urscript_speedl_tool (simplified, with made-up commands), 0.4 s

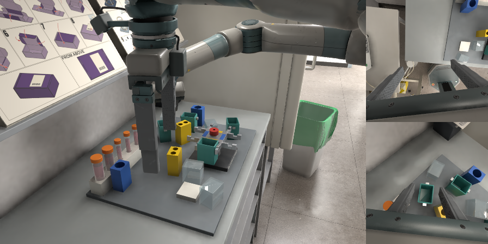R -87 466 993, -12 84 53, 98 0 22, 66. L -43 253 429, 0 100 0, 16 0 99, 128. Base. Camera 1484, -1 45 89, 100 2 0

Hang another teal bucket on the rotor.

right: speedl(in_tool([-0.019, 0.001, 0.029, 0.00, 0.00, 0.00]), a=5)
right: rq_move(123)
left: speedl(in_tool([0.000, 0.000, 0.000, 0.00, 0.00, 0.00]), a=5)
left: rq_move(0)
set_base([0.000, 0.000, 0.000])
